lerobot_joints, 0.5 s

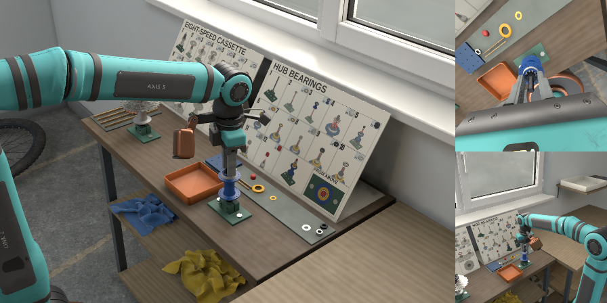R joints 4 -8 115 0 73 -167, 563 -35 137, 0 0 -100, -29 -96 0, 26. Camera -57 -912 873, 48 69 -54, 82 -58 0
{"j1.pos": 4.0, "j2.pos": -8.0, "j3.pos": 114.6, "j4.pos": 0.1, "j5.pos": 73.2, "j6.pos": -167.3, "grip.pos": 24}

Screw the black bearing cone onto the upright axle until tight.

{"j1.pos": 3.9, "j2.pos": -8.0, "j3.pos": 114.6, "j4.pos": 0.0, "j5.pos": 73.2, "j6.pos": -160.2, "grip.pos": 0}
